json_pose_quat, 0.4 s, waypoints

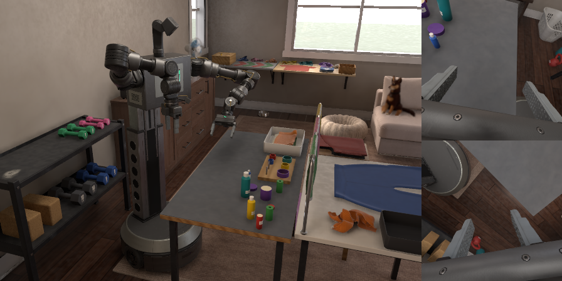R 438 -264 312, 0 0 -100, 99 -15 0, 60. L 433 112 180, 32 -71 -63, -91 -41 0, 107. Base. Camera 1688 -1377 906, -62 69 -36, 74 67 1
{"right": {"position": [0.438, -0.264, 0.312], "rotation": [0.002, 0.759, 0.651, 0.001], "gripper": 0.060}, "left": {"position": [0.433, 0.112, 0.180], "rotation": [0.232, 0.758, -0.492, 0.361], "gripper": 0.107}, "base": [0.000, 0.000, 0.000]}

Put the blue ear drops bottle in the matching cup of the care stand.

{"right": {"position": [0.440, -0.262, 0.311], "rotation": [0.002, 0.760, 0.650, 0.001]}, "left": {"position": [0.434, 0.113, 0.179], "rotation": [0.232, 0.758, -0.492, 0.360]}, "base": [0.043, 0.003, 0.124]}
